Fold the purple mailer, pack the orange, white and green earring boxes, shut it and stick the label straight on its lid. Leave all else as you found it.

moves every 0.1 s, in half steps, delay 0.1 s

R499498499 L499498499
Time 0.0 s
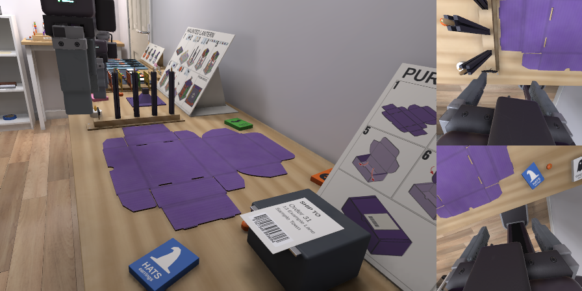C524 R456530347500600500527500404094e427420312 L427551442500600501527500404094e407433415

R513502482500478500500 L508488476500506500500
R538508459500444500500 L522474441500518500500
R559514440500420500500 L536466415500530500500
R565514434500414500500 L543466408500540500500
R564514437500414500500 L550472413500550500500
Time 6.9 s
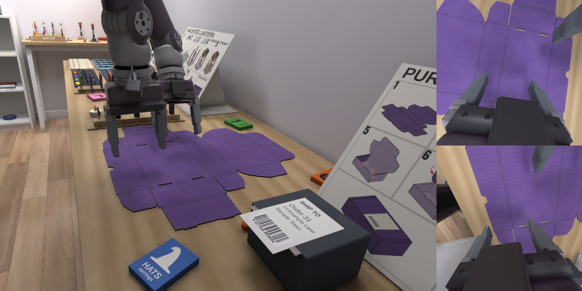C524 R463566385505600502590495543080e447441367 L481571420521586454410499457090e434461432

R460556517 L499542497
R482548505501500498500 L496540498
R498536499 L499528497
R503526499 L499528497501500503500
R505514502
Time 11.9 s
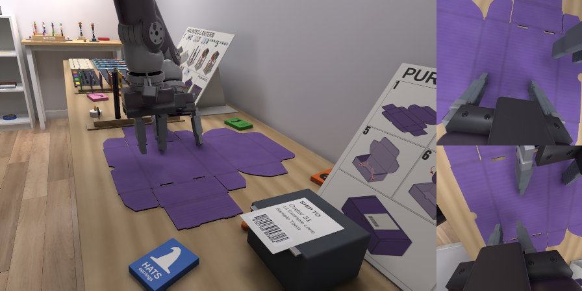C524 R469568395506600503590493543032e449447372 L482577420524584452410501456089e435471434

R471500487
R482500492
hold
hold
hold
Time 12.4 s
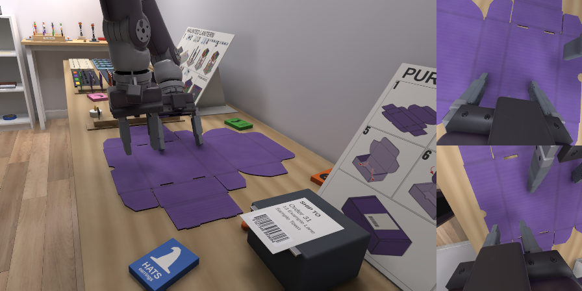C524 R464568392506600503590493543044e446445372 L482577420524584452410501456089e435470434

hold
hold
R505504502
R507504503
hold
hold
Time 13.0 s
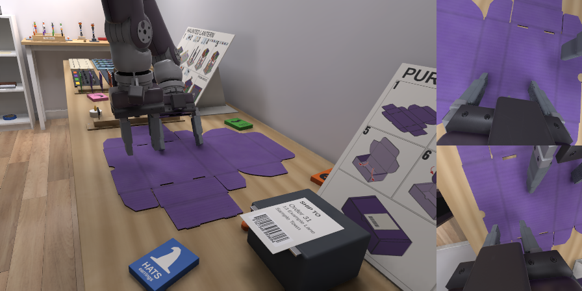C524 R464568393506600503590493543044e447446372 L482577420524584452410501456089e435470434

hold
R490498493499500502536
R477500488
R467520485e490506509
R463542484500500500500
R478552490
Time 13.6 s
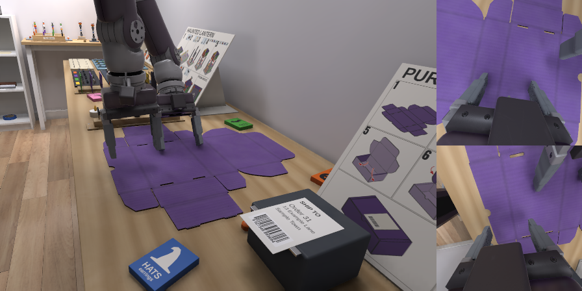C524 R461568391506600503590494543080e445446373 L482577420524584452410501456089e435470434

R495548498
R504536500
R504524500
R504512502
hold
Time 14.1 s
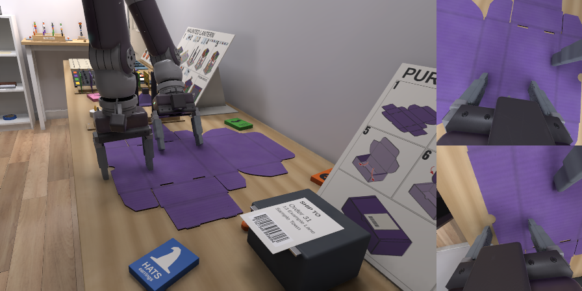C524 R457579389506600503590494543080e445455374 L482577420524584452410501456089e435470434

hold
R509504504
R517502505501498498500
R523500508
R526500509
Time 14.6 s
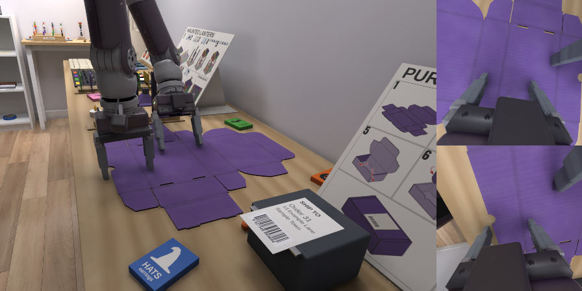C524 R457580389505600503590494543081e446455375 L482577420525584452410501456089e435471434

R520498509
R516492507
R516482509501500498500
R516474509
R519466511
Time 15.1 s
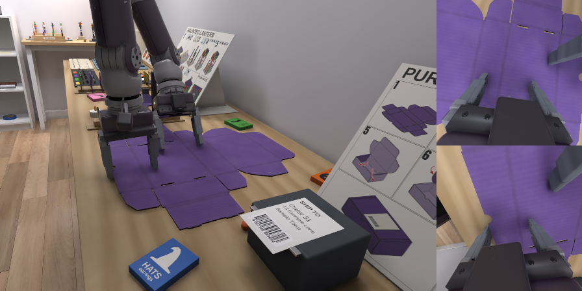C524 R459578389505600502590495543081e447454375 L482577420525584452410501456089e435471434

R519466511
R505494504
R486526496
R485534495
R495524498
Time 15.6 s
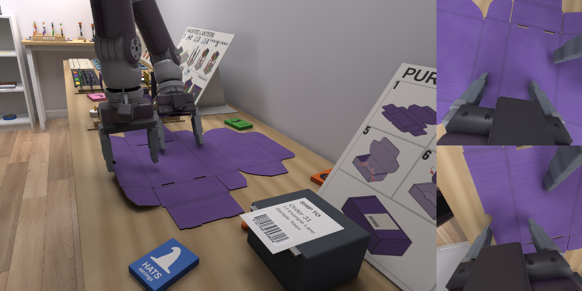C524 R459576389506600503590494544080e446452375 L482577420525584452410501455089e435470434

R509512504
R516502507
R515490506
R513480506
R516470507
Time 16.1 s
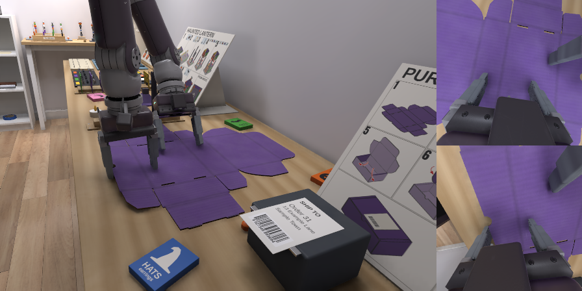C524 R459579390505600503590494543081e447454375 L482577420525584452410501455089e435470434

R520464509
R526464511
R528464515500500500489
R527468514
R523474512501500498476
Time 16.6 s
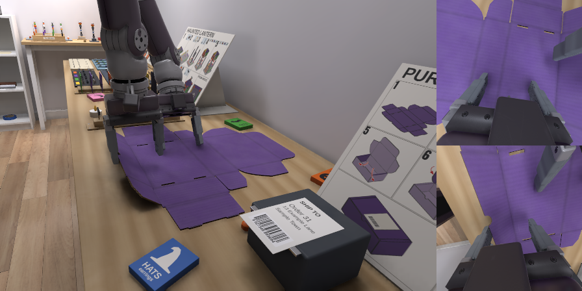C524 R463570391505600502590495544081e448447374 L482577420525584452410501455089e435471434

R520486509
R518496508503500499487
R518504508
R522510510500500500487
R527510512
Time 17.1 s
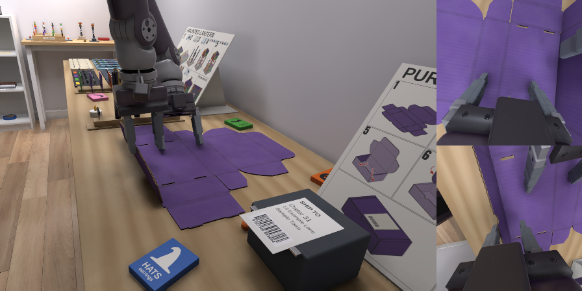C524 R466567393505600503590494544045e449445373 L482577420525584452410501455089e435470434

R528510515500502500495
R530512516
R531518514501500498494
R529526513
R524528510
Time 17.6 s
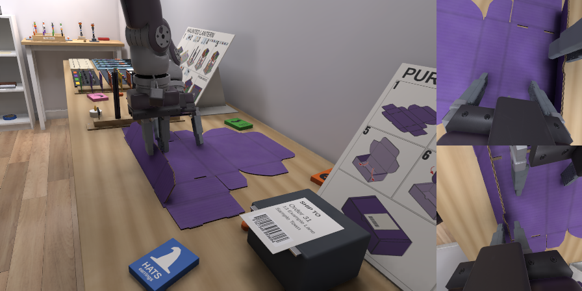C524 R472570396505600502590495544022e452449374 L482577420525584452410501455089e435470434

R515520506
R507512503501500498505
R500500500
R491488496501500498509
R482484492
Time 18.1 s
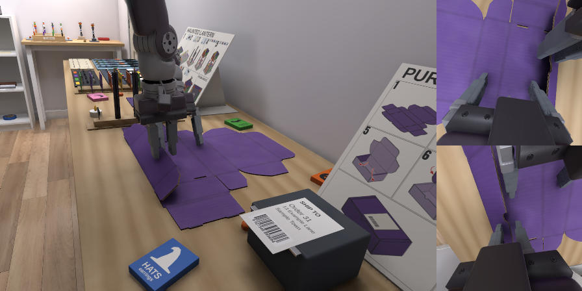C524 R474572397505600503590494544028e453452374 L482577420525584452410501455089e435470434

R479484488
R479488488
R478492490500502500512
R474496489
R471498487
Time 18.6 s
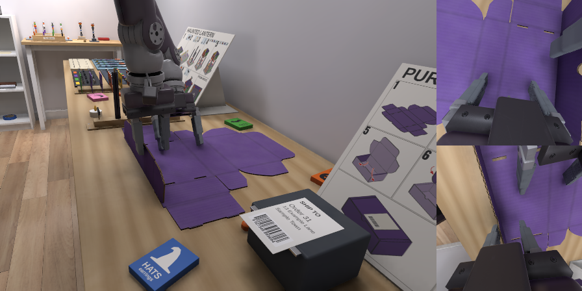C524 R469568394506600503590493544043e450447373 L482577420525584452410501455090e435470434

R481500489
hold
hold
hold
R504466486499500502460
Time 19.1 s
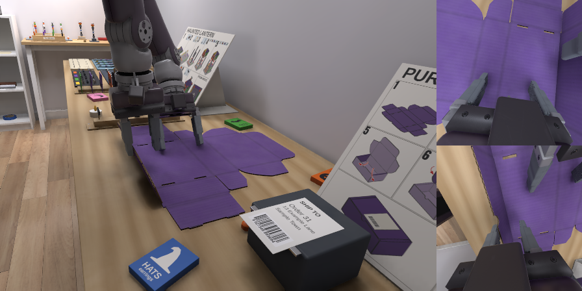C524 R464568392506600503590493543044e448445373 L482577420525584452410501455090e435470434

R506436466498500504460
R509446436497500507471
R508478412494500513500
R510498397494500515500
R509504395494500515500
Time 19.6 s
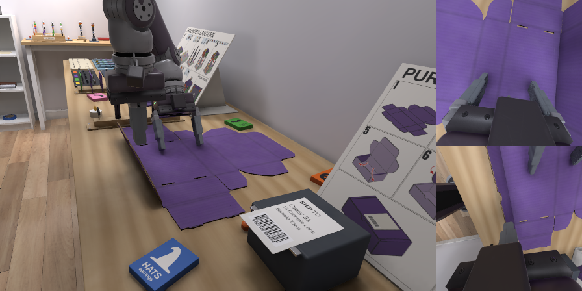C524 R466559380501600501590498543000e450436364 L482577420525584452410501455090e435470434

R509504395493500512500
R506510402493500512500
R504542436
R502576475
R502590496497498501500
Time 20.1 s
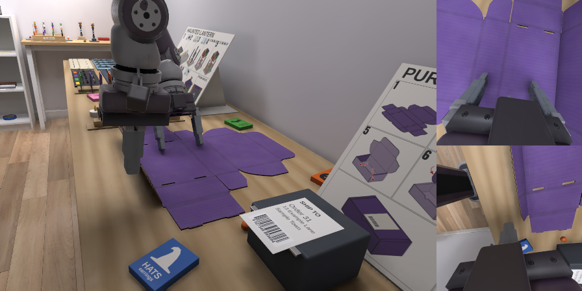C524 R468561357491600497590509543000e460438351 L482577420525584452410501455090e435470434

R501582503
R501550503
R502520501
hold
hold
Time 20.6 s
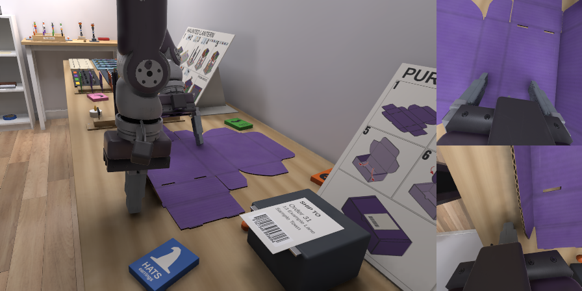C524 R468578356491599495589511544000e467452355 L482577420525584452410501455090e435470434

hold
R526498511500500500510
R548496521500500500525
R547498523
R535500520500500500520
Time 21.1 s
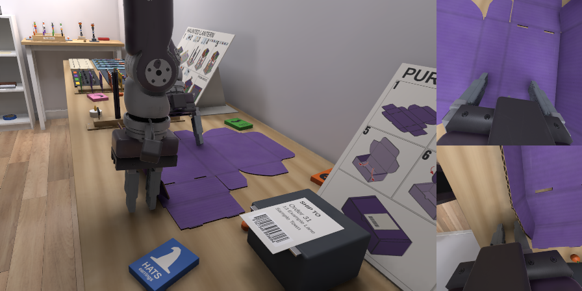C524 R472578358491599495589510544025e468453355 L482577420525584452410501455090e435470434

R523498521
R515498526500500500517
R505498533
R499498537500500500504
R493498541
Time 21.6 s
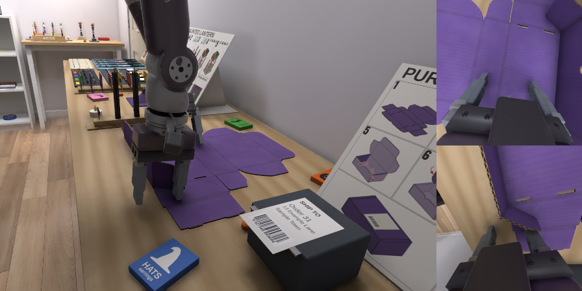C524 R477577364491599495589510544062e468453358 L482577420525584452410501455090e435470434

R490500543
R490502543
R489502541501500503489
R485502535
R483502530500500500470
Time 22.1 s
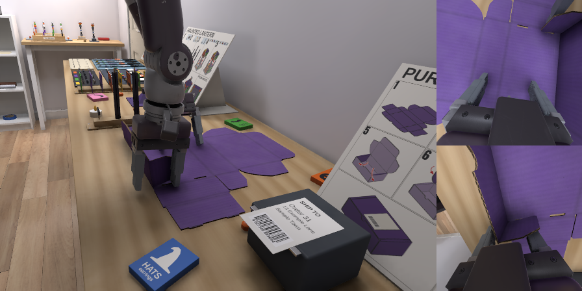C524 R474577375491599495589510544055e463454365 L482577420525584452410501455090e435470434

R487502525
R493504521500500500490
R498504514502500501490
R500504509502500501484
hold
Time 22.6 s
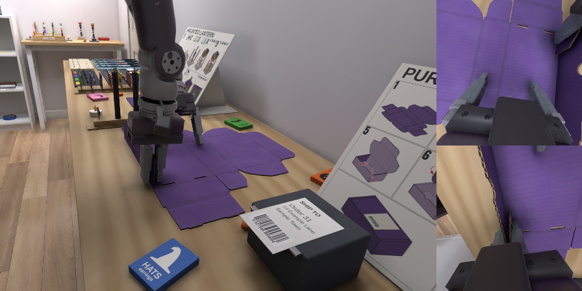C524 R471578380491599496589510544015e460455369 L482577420525584452410501455090e435470434

hold
hold
R499502502499498502519
R498500499
R500498496500500500535
R504496491500500500500
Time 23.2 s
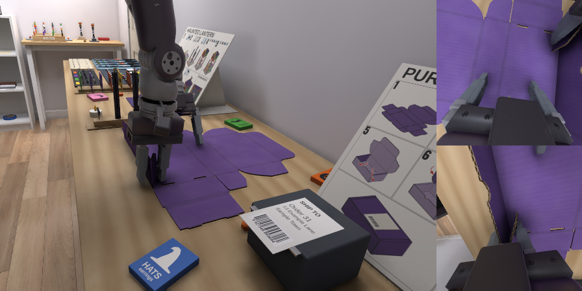C524 R471578380490599496589511544030e460455369 L482577420525584452410501456090e435470434

R509498484500500500509
R515500476
R521500468
R526500457
R528500451
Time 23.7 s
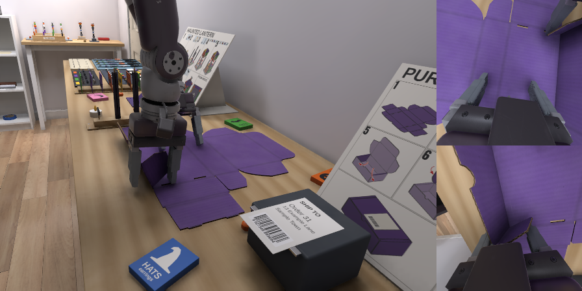C524 R473577375491599496589510544064e463454365 L482577420525584452410501456090e435470434

R519502467
R508502486
R503500499
hold
hold
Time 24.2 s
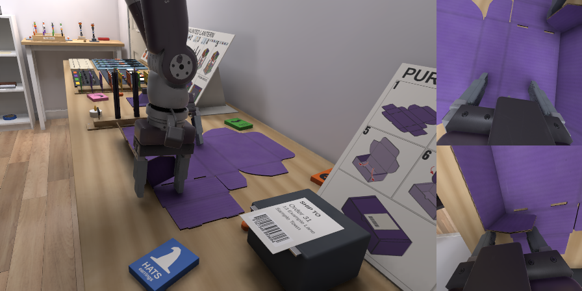C524 R477577368491599496589510544064e466454360 L482577420525584452410501456090e435470434

hold
R534488506498538499466
R565476511498576499476
R579476515499594497500
R571484518499596497500
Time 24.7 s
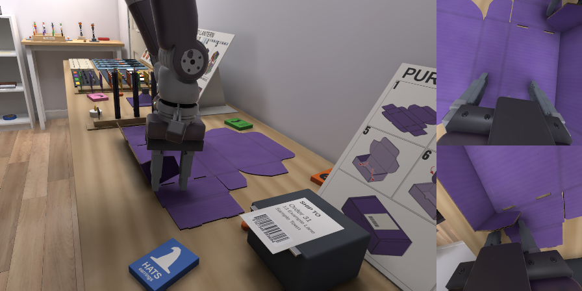C524 R483574370491600498598510520040e468453358 L482577420525584452410501456090e435470434

R562492523499596497500
R557498525499596497500
R556500527499594497500
R556502531499592497540
R566504544499578497500
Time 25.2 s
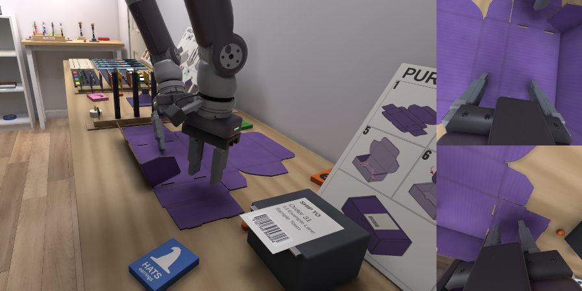C524 R499572375494600504578508439040e471456356 L482577420525584452410501456090e435470434

R568510554499560497500
R545524542498534499500
R515538520
R502536505
R500528500
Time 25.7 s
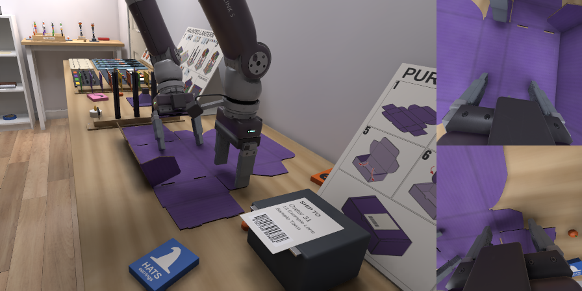C524 R511576385496600505543506410080e474467360 L482577420525584452410501456090e435470434

hold
R500506500
hold
hold
R494504508
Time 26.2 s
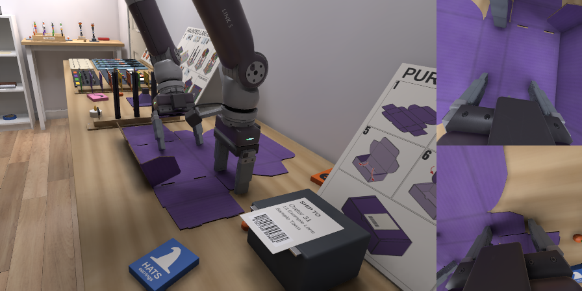C524 R511579385498600505544505410080e474469360 L482577420525584452410501456090e435470434

R490502517
R489500519
R494500515502500501500
R495496511
R495492511
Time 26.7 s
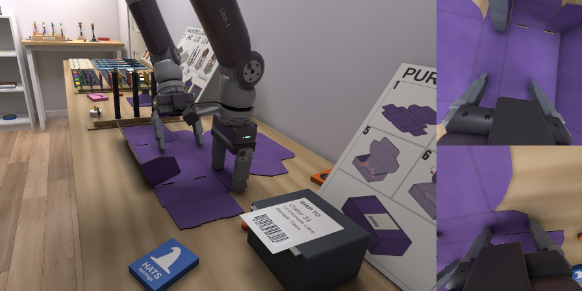C524 R510579387498600505544505410082e473469361 L482577420524585453410501456090e435470434

R495488511
R494482513
R494476515
R493472516
R491474520
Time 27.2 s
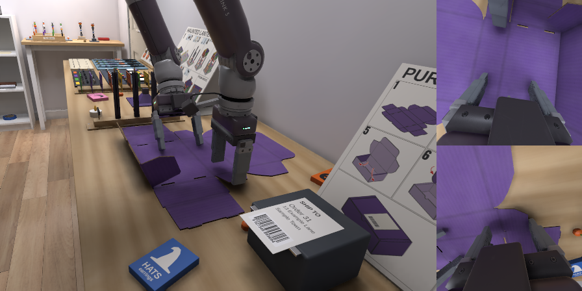C524 R509575388498600504544505410082e472466362 L482577420524585453410501456090e435470434

R490474524
R489476526
R489480526503500503489
R490486522
R491494520504498502484
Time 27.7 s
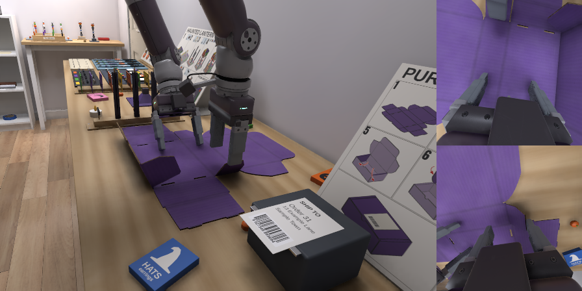C524 R508567391498600504544504410072e470460363 L482577420524585453410501456090e435470434

R494502515
R496512514503500503487
R495518515
R491526520505500504487
R490530524
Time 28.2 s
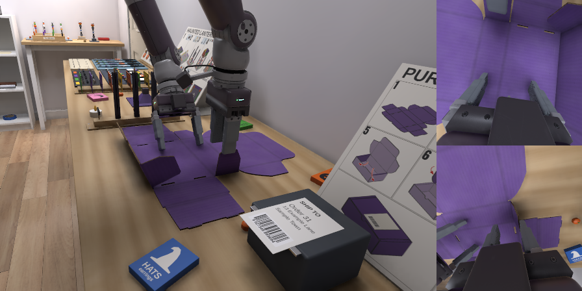C524 R506564395499600504544504410033e468458364 L482577420525585453410501456090e435471434

R489536526505500504495
R489542526507500505500
R490548524510500507497
R495554517514498508500
R496554509514498508500
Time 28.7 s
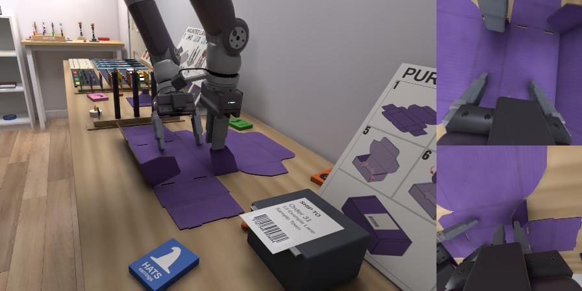C524 R502569402495599509544510411022e467461367 L482577420525584452410501456090e435471434

R498538514515500506500
R494534513513500506500
R496522509
R501506503
R503490497496500498500
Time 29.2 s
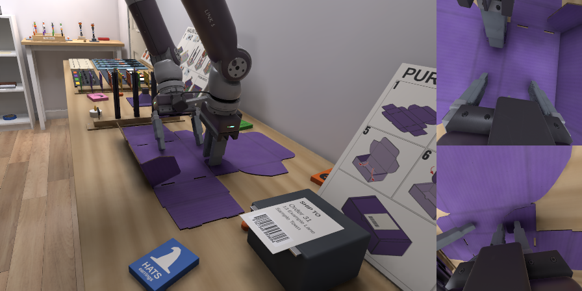C524 R501577404491598518543521412023e470469366 L482577420525584452410501456090e435470434

R506474492491500496506
R511462485485500494500
R515460476484500493506
R516470468487500494500
R519482462491500496510
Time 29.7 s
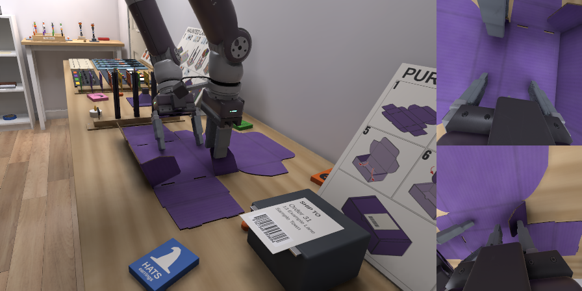C524 R503570401495599510544511411035e468463367 L482577420525584452410501456090e435470434

R520492461495500498500
R520496465
R512500479
hold
hold
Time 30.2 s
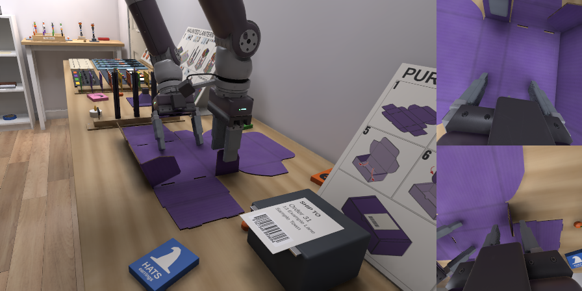C524 R507568392497600506544507411045e470460363 L482577420525584452410501456090e435470434

R502500501
hold
R497498497
R473480482
R452464461500500500515
R459468434
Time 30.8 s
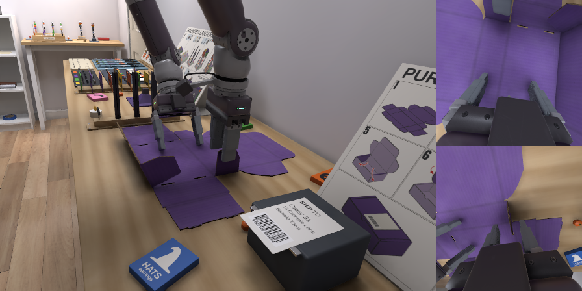C524 R505566391497600506544506410045e469457362 L482577420525584452410501456090e435470434

R481488413499500502521
R498514405
R501534409
R496550415
R492560424
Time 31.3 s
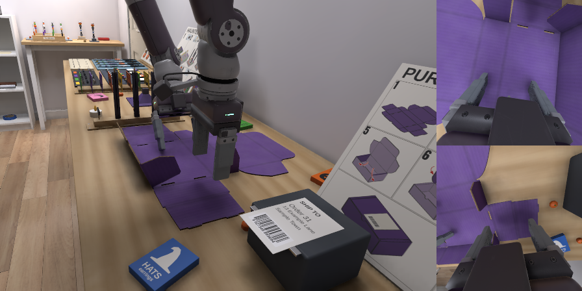C524 R500565370497600506544507411080e470449351 L482577420525584452410501456090e435470434

R493558456
R498550486
R499536502
R499526502
R501514503
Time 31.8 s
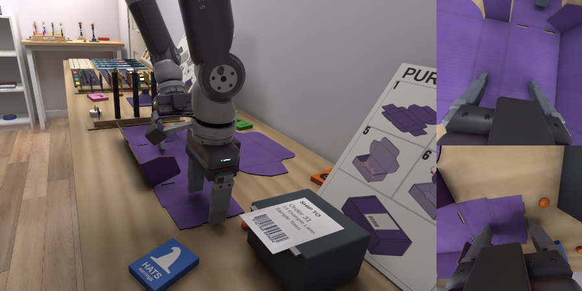C524 R498578360497600506544507411080e475457347 L482577420525584452410501456090e435470434

hold
hold
R501502507
R501500513
R500500515
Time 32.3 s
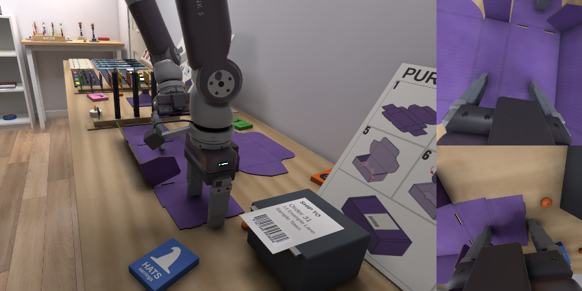C524 R498579360498600505544506410080e475458348 L482577420525584452410501456090e435470434

R499498513
R499496508
R499492508
R498484510
R497478512
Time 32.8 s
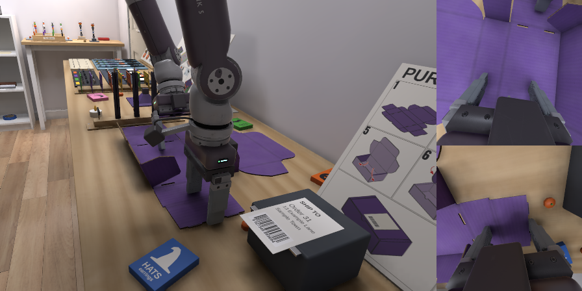C524 R498579361497600505544506410082e474458349 L482577420524585453410501456090e435470434

R498472514
R495472515
R503498503
R510528487
R510536487
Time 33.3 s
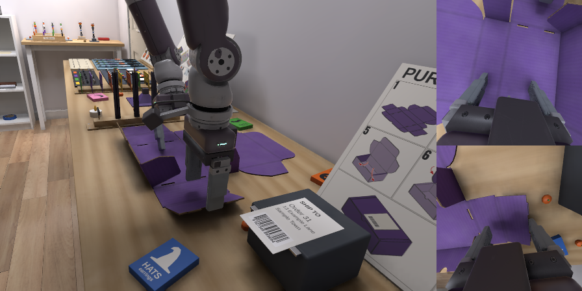C524 R497573362498600505544505410082e473453349 L482577420524585453410501456090e435470434

R504524495
R498512505
R496502514
R496490514
R497480512
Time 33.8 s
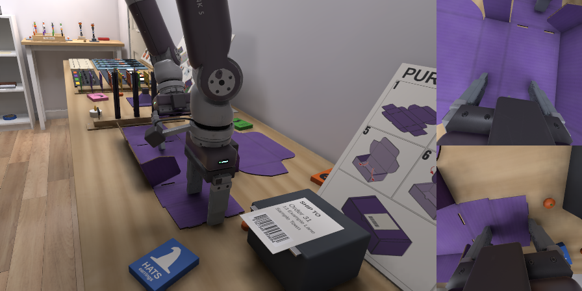C524 R498579361497600505544506410082e475458348 L482577420525584452410501456090e435470434

R495474517
R492470523
R490470528
R488474532
R488482532505500502500
